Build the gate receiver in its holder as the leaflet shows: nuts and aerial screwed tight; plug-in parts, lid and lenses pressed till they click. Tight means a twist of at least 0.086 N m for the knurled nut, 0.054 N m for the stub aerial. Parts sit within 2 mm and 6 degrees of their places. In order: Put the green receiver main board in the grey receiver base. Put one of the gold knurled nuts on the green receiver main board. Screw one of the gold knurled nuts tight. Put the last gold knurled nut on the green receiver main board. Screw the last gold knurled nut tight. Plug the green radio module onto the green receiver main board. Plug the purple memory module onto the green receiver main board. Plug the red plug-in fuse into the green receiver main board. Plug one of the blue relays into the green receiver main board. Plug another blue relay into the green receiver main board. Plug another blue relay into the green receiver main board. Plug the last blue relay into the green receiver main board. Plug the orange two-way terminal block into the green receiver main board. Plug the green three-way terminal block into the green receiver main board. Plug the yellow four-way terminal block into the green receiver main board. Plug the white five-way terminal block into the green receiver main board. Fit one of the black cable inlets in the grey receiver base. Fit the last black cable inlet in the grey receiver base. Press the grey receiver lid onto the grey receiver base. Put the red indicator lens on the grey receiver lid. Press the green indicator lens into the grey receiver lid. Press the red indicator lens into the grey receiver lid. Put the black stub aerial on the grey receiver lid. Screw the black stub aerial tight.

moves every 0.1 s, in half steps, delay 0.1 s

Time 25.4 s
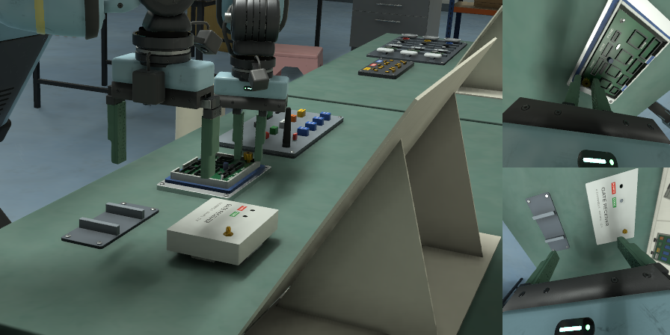C517 R478577492500600500593500463109e402525481 L505595571500600500400500491021e493527645

L500498498498390502500
L500500498498390502500
L500500500500390500500e498484496
L500500500502390500500
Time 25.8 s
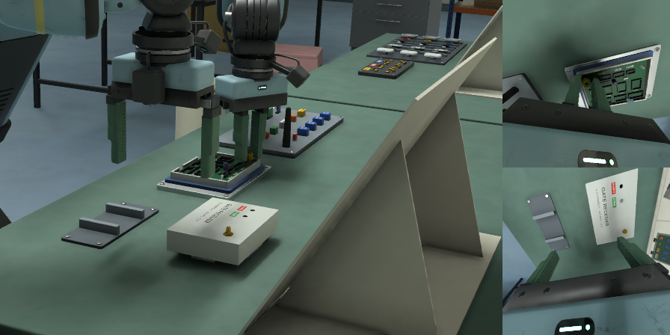C517 R478577492500600500593500463109e402525481 L505595571500600500440500420021e493525645

L500500500500390500500
L500502500500390502500
L500498500500390502500e495484495
L500500500500390500500
